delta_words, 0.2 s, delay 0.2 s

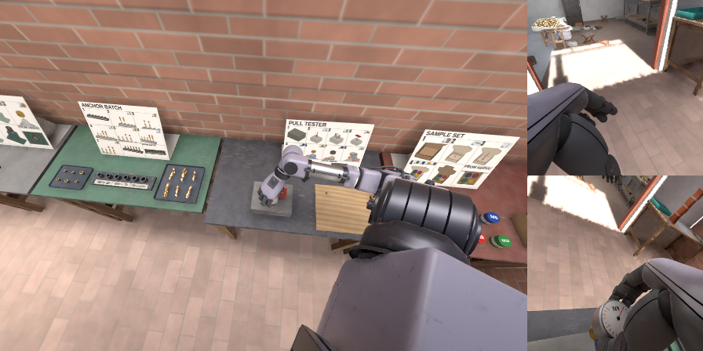R 41 772 279, -1 100 -2, -69 -2 -73, 41, tips 15 21 124, 23 77 125, 5 78 125, -13 70 122, -33 70 109. L -229 768 -306, -49 86 16, 18 -7 98, 96, tips 15 12 123, 26 -105 124, 5 -106 125, -16 -106 122, -40 -102 103. Base. Head -59 63. Camera 1748, 0 89 45, 100 0 0

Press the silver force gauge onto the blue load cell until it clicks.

R up 4 tipaway 0 close 15t505540484i498475494m500485496r500500500l500500500 L near 1 B500500500 E500500
